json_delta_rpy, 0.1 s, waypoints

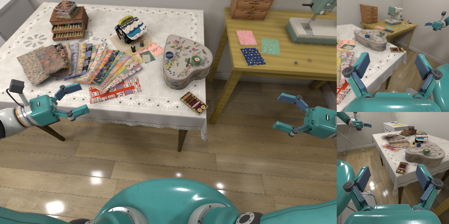R 371 -333 223, 47 88 -9, 88 -47 0, 96. L 428 242 237, 47 -88 -7, -87 -47 12, 96. Camera 128 -2 637, 51 -2 -86, -3 -100 0

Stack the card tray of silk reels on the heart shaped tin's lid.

{"right": {"position": {"x": 36.3, "y": 42.8, "z": -28.2}, "rotation": {"roll": -6.2, "pitch": 4.5, "yaw": -3.9}}, "left": {"position": {"x": 0.1, "y": 0.1, "z": -0.1}}}
